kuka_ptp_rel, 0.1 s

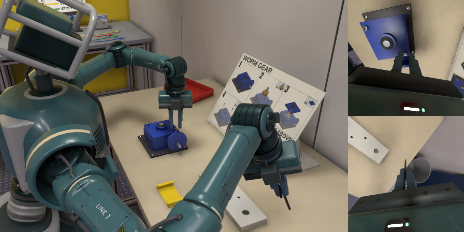R joints 114 80 -91 112 -91 87 -23, 453 -388 184, 44 0 -90, 74 -57 36, 4. L joints 97 37 -88 108 -83 94 139, 422 123 90, 0 1 -100, 93 -37 0, 17. Torso joints 315. Base. Camera 29 -831 666, 33 82 -47, 92 -38 -2

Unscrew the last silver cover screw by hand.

R: GRIP(0.5)
L: PTP_REL {A1 0.17, A2 -0.43, A3 0.99, A4 -0.57, A5 0.50, A6 1.41, A7 -11.84}
